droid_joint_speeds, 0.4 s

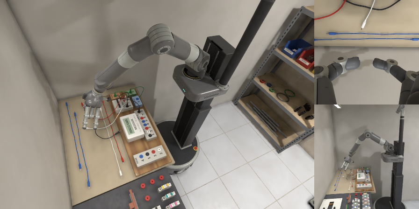R joints -18 51 -31 100 -82 -25 17, 755 -54 1046, 51 0 -86, 2 100 2, 25, tips 0 -25 158, 30 125 157, 0 23 160, -30 122 160. Torso joints 967. Base. Camera 702 679 1952, -34 -55 -76, -91 40 11

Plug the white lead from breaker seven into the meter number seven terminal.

[0.29, 0.53, 0.22, -0.52, 0.05, -0.10, 0.37, 0.83, 0.000, 0.000, 0.000, 0.000, 0.000, 0.000, 0.000, 0.000, 0.000, 0.000, 0.000, 0.000, 0.000, 0.000, 0.000, 0.000]
